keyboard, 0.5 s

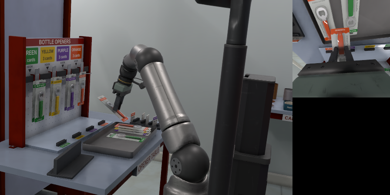R -108 374 1606, -24 97 8, -31 0 -95, 22. Base. Camera 1279, 1 19 98, 100 -7 0

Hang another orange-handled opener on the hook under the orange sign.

> a99 r38 w100 i16 e1 j46 x22
